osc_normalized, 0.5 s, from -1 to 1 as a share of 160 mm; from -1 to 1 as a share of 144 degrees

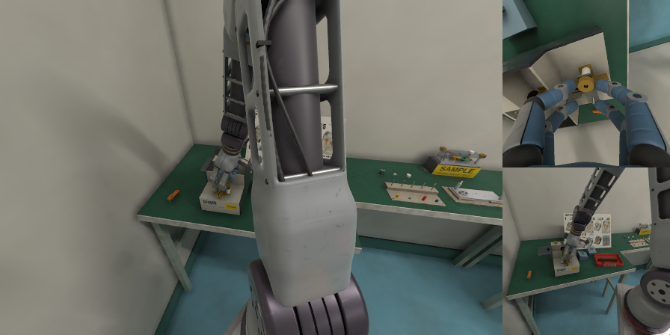R 689 -224 929, 28 7 -96, -24 97 0, 27, tips 18 -22 147, 18 21 147, -18 22 147, -18 -21 146. Base. Head -50 37. Camera 270 123 1388, 51 -62 -60, -77 -64 0

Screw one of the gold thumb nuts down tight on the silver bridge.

[0.002, -0.004, -0.001, 0.000, 0.000, -0.020, 0.91, 0.000, 0.040, 0.000, 0.000, -0.030, 0.000, 0.000, -0.032, 0.000, 0.000, 0.021, 0.001, 0.000, 0.000, 0.000, 0.000, 0.000]
